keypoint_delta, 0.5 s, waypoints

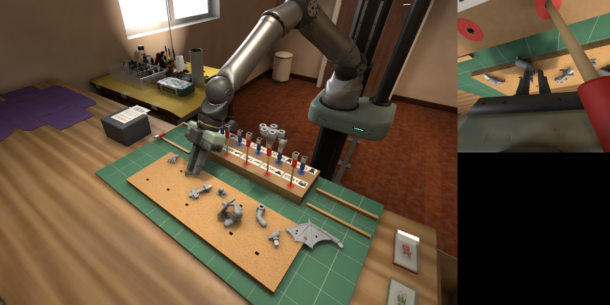R -97 450 509, -33 86 -38, 68 -6 -73, 16. Base. Camera 491, 0 61 79, 100 0 0

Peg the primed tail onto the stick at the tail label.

R500500500504499496496500504 B500500500
